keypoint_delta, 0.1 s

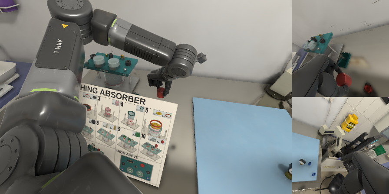R 537 67 -55, 0 100 0, 66 0 75, 96, tips 15 -12 123, 21 106 124, 4 106 125, -13 107 122, -28 104 102. L 64 398 436, 1 100 -1, 48 -1 -88, 20, tips 15 -21 124, 15 -67 125, 7 -45 62, -10 -42 56, -22 -42 51. Base. Head 41 45. Camera 550, 0 71 70, 100 0 0

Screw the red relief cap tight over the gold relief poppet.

R500500500500499500500499500t500500500 L469485541494501517505500487t501489498i502512497m500501500r500500500l500500500 B500500500
